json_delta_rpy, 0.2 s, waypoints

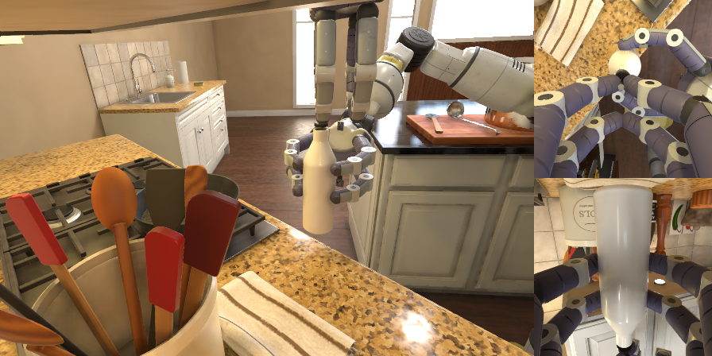R 825 232 174, 33 94 -5, -94 33 0, 50, tips 30 -37 233, 29 39 233, -29 38 233, -29 -36 233. L 791 222 305, -1 7 -100, 0 -100 -7, 0, tips 29 11 233, 29 -15 233, -29 -10 233, -29 9 233. Camera 847 767 427, 13 -90 -42, -99 -12 -4

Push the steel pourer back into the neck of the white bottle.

{"right": {"position": {"x": -0.3, "y": 0.1, "z": 0.9}, "grip": 0.17, "thumb": {"thumb_x": -0.2, "thumb_y": 38.0, "thumb_z": -15.1}, "index": {"index_x": 0.0, "index_y": -54.3, "index_z": -24.6}, "middle": {"middle_x": 0.0, "middle_y": -53.9, "middle_z": -24.0}, "ring": {"ring_x": 0.0, "ring_y": 51.9, "ring_z": -23.9}}, "left": {"position": {"x": -1.0, "y": -0.1, "z": -2.0}, "thumb": {"thumb_x": 0.0, "thumb_y": -15.0, "thumb_z": -7.0}, "index": {"index_x": 0.0, "index_y": 25.0, "index_z": -12.0}, "middle": {"middle_x": 0.0, "middle_y": 24.0, "middle_z": -12.0}, "ring": {"ring_x": 0.0, "ring_y": -24.0, "ring_z": -12.0}}}
